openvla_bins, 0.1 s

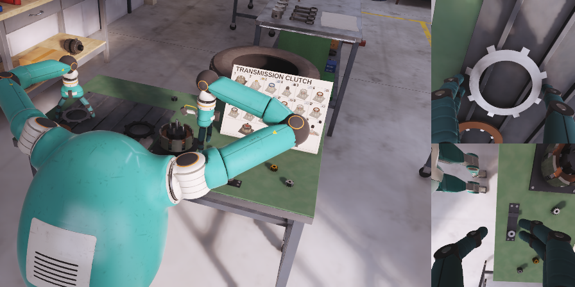R -42 0 1353, -8 81 58, 16 -56 81, 52, tips 0 -35 145, 12 34 146, -12 35 147. L -612 -128 1731, -8 81 57, 99 0 13, 126, tips 0 75 146, 12 -74 147, -12 -75 147. Base. Camera 945, 8 -82 -57

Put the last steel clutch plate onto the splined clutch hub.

128 128 128 128 128 128 105 128 128 128 128 128 128 128 128 128 128 128 128 128 128 128 255 128 128 128 128 128 128 128 128 128 128 128 128
